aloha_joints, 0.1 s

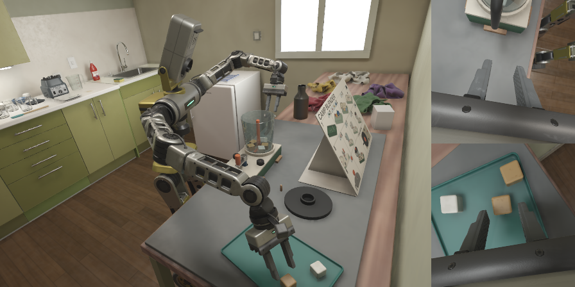R joints 98 53 -118 43 -85 55 32, 589 -591 1011, 35 -29 -89, -63 -77 0, 43. L joints 123 47 -123 88 -38 76 101, 459 189 1127, -14 -49 -86, -96 28 0, 33. Torso joints 474. Base. Camera 620 -995 1589, -34 82 -47, 94 32 -12
[2.139, 0.828, -2.151, 1.533, -0.666, 1.319, 1.763, 0.30, 1.706, 0.923, -2.054, 0.749, -1.484, 0.965, 0.556, 0.39, 0.474, 0.000, 0.000, 0.000]

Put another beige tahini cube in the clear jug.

[2.139, 0.828, -2.151, 1.533, -0.666, 1.319, 1.763, 0.30, 1.664, 0.882, -2.047, 0.682, -1.469, 0.956, 0.573, 0.36, 0.474, 0.000, 0.000, 0.000]
